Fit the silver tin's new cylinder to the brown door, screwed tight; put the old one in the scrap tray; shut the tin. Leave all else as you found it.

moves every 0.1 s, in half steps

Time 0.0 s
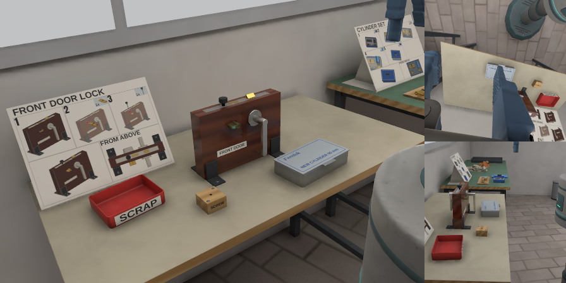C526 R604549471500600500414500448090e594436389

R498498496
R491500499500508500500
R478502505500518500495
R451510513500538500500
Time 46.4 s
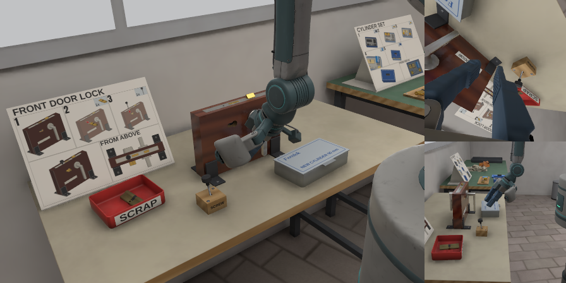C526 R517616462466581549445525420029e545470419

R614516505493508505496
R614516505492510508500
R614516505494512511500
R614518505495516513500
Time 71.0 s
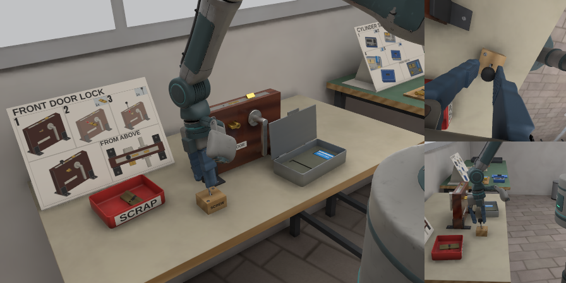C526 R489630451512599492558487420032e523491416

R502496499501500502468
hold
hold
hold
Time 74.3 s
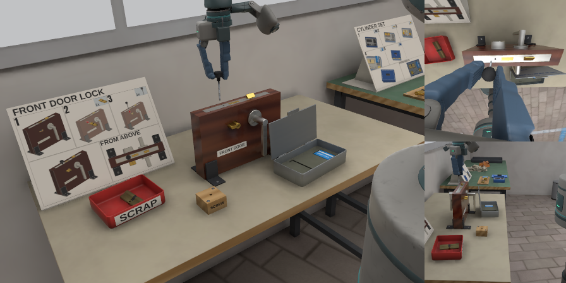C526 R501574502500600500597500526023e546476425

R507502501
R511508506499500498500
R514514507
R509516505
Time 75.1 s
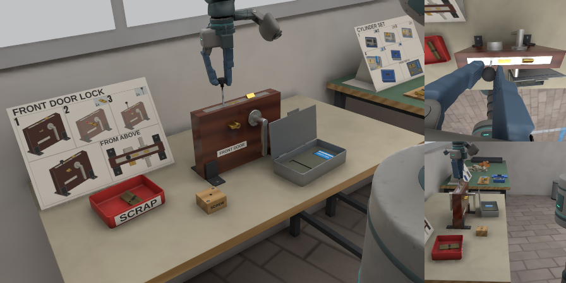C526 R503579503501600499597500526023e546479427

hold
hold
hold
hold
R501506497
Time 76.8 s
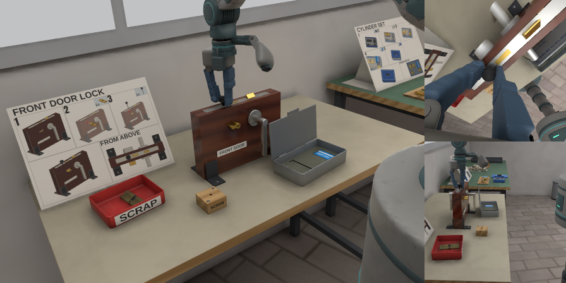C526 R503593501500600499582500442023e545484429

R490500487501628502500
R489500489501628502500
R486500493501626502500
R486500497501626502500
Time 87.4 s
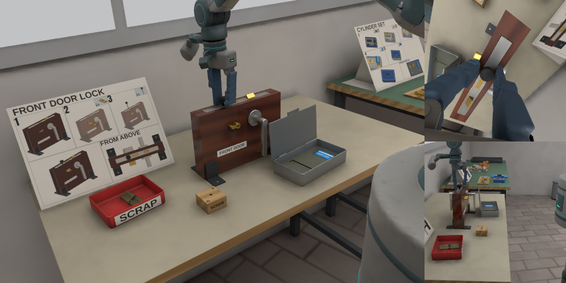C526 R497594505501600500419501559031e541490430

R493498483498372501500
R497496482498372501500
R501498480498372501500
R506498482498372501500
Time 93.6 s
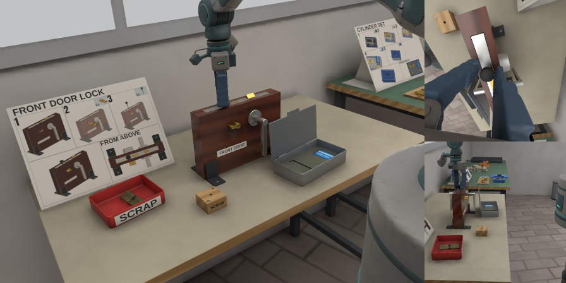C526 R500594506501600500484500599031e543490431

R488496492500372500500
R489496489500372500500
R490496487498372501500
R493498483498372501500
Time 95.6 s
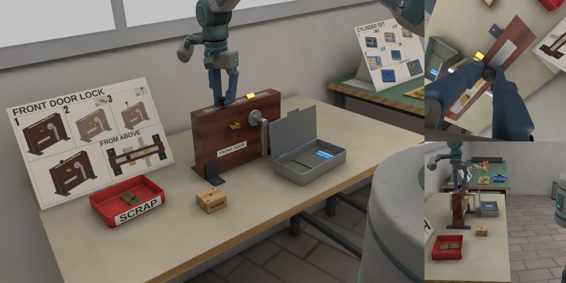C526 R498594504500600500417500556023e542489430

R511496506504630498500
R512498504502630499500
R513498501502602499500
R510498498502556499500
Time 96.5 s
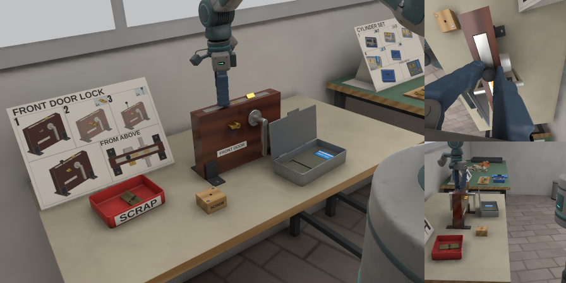C526 R500594506501600500494500600024e543489430

hold
hold
R501490497
R501478502
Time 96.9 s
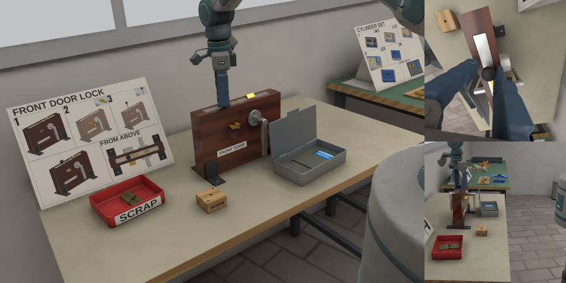C526 R500594506501600500494500600034e543489430

R503458503
R508440503
R519442503499494509503
R534464503497484523500
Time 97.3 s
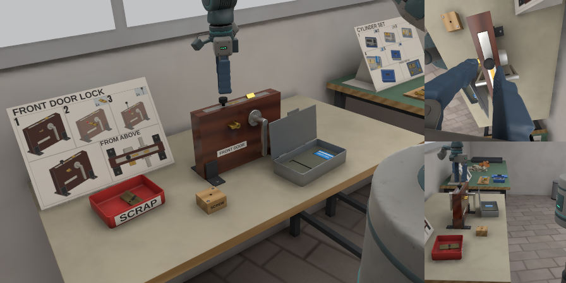C526 R502584507497600500491500600036e545484429

R548488506499474535500
R553502508503472540500
R556504509510474539500
R560506510518476538500
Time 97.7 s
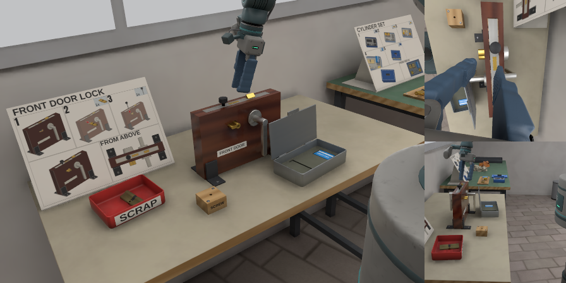C526 R513584509471596501474491596037e558476430

R565504512527478534500
R573506513535480527500
R577506518542482517500
R581508519546484507500
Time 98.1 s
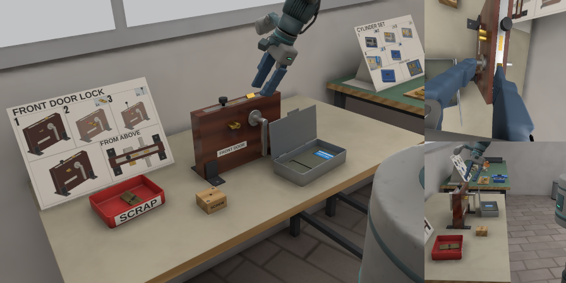C526 R528586512455587520465462586037e571469429

R586508519549486493503
R587510518548488480500
R581520512539490475500
R562538505526492479500
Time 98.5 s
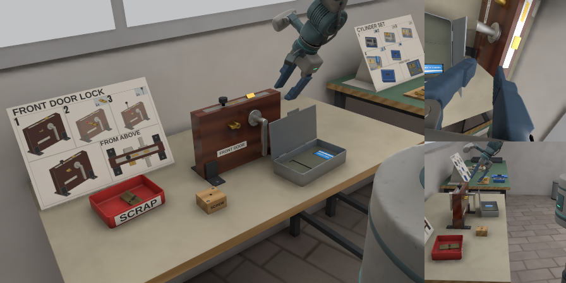C526 R545590516463583542453444568037e578464427

R540544498513494484500
R518534497
R503514497
R500504494
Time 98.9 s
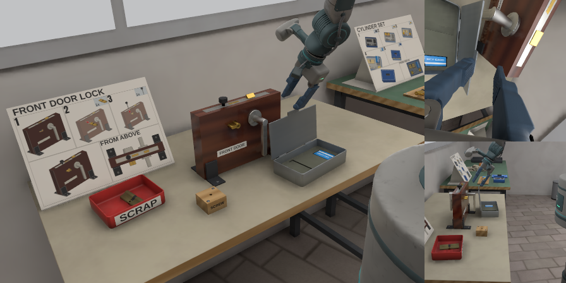C526 R549596516466583544449444566040e579467429

R498500494
hold
hold
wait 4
R498496494
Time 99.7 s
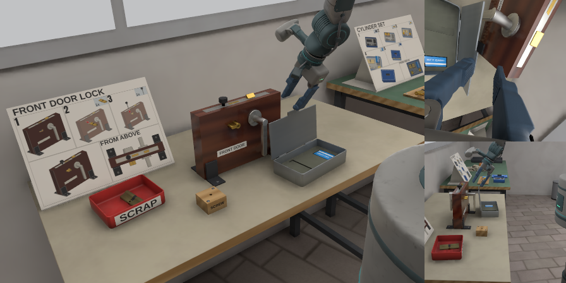C526 R549596516466583544449445566040e579467429

hold
hold
hold
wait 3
R501510493
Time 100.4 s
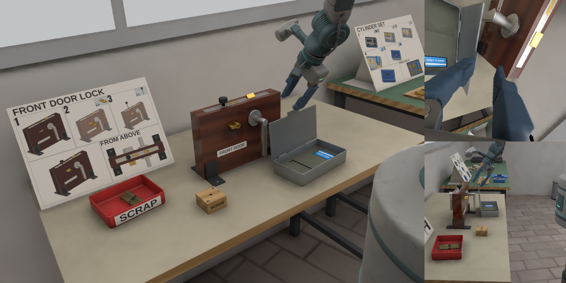C526 R549596516466583544449444566040e579467429

R503524492
R504544490
R504552490503500501500
R504550488
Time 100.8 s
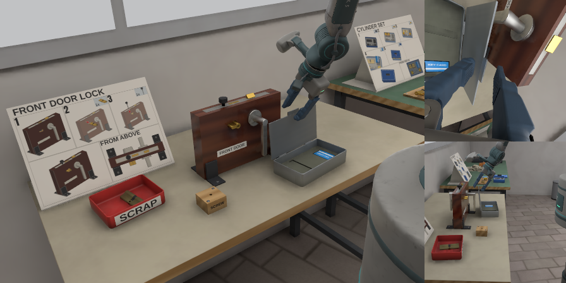C526 R549605514466583544449444565040e578472433

R506534489
R510518483
R517508473501500502495
R524502464503500503500
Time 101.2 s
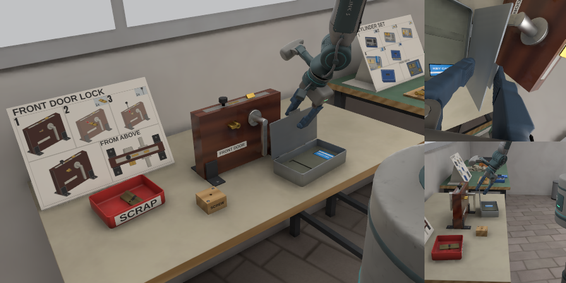C526 R551609512465582545449443565040e579474435

R533500454506500504490
R538504450507500506500
R537510448507500506497
R537518448507500506500
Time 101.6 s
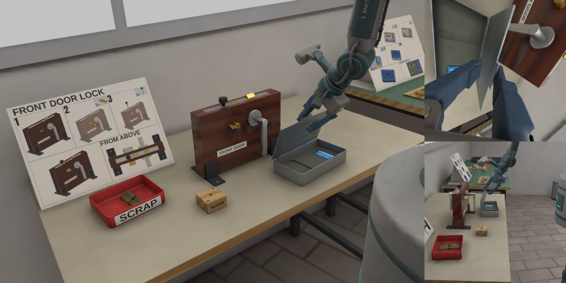C526 R559610503462579549452439562027e585472434

R536522451506500504500
R533528454506500504500
R529532460507500506500
R524540464507500506500
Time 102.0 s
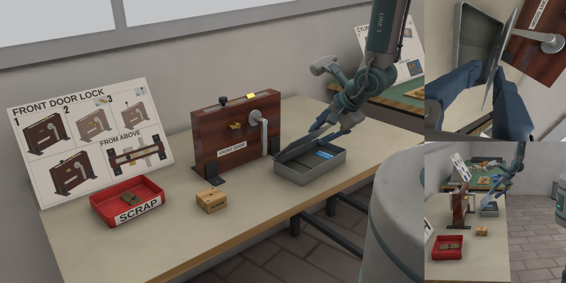C526 R566617493459574553454433559027e591476436

R521544472507500506500
R514546477507500506500
R510546483507500506500
R505542487504500505500
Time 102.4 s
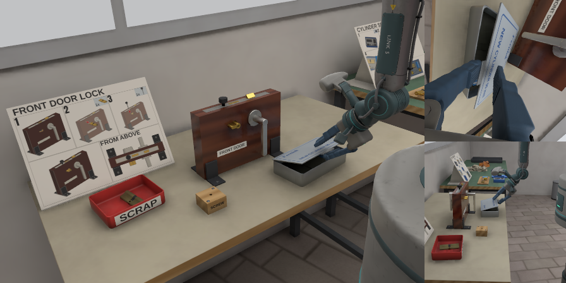C526 R569627489456570556457429555027e596486442

R506536489504500505500
R504528490504500505500
R503522492505500502500
R500518496503500503500
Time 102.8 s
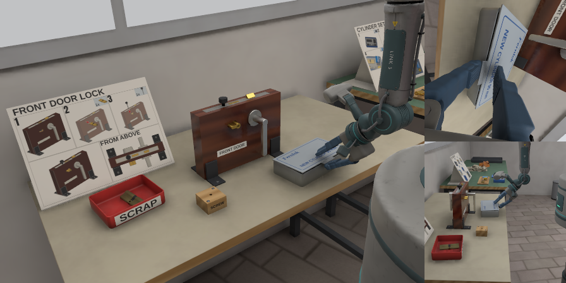C526 R570633488455568558458426553027e598495445

R500518496503500501500
R501510497
hold
R499498498
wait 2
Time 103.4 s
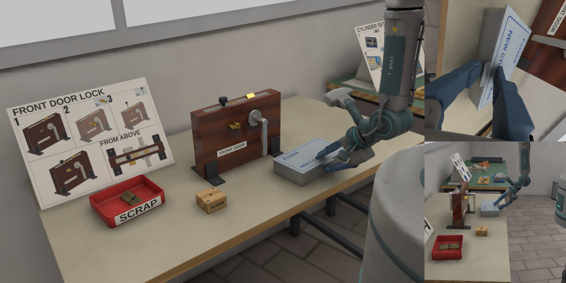C526 R570635488454567559459426553027e599498446

R504494490
R511486480500500500508
R525476466
R536462455501500502519
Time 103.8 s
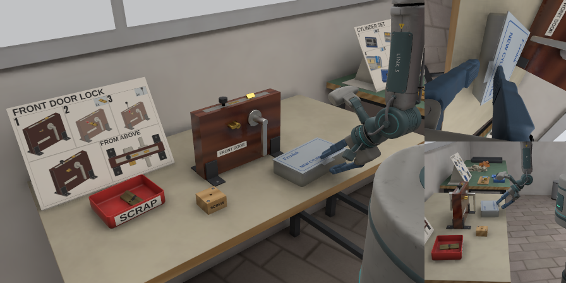C526 R573633483455567559459426553041e602496445

R539436452
R535412453500500500510
R530402457
R527406461500500500504
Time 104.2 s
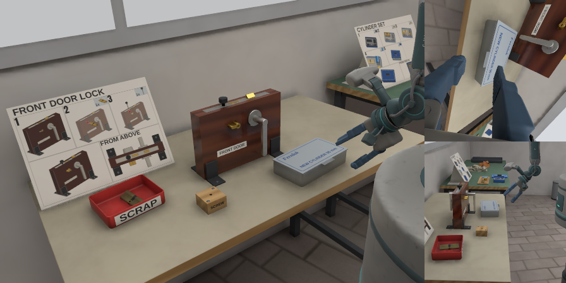C526 R580618475455567559459426553056e609481437

R521428472
R514452481
R505478491
R500492496
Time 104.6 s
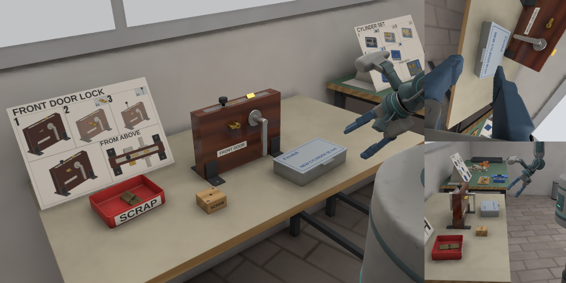C526 R583608471454567559459426553060e612471430

hold
hold
hold
hold
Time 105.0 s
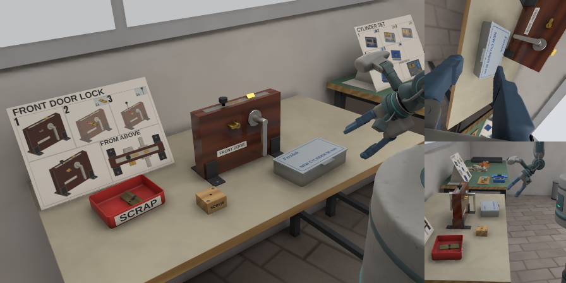C526 R583608471454567559459425553060e612471430

hold
hold
hold
hold
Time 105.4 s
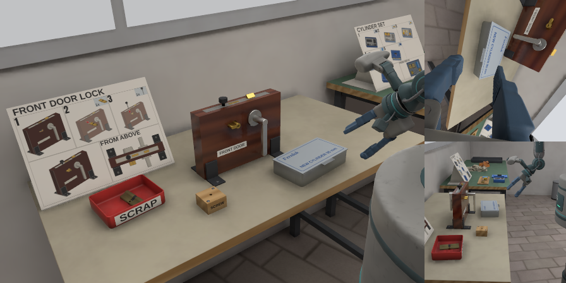C526 R583608471454567559459425553060e612471430

done
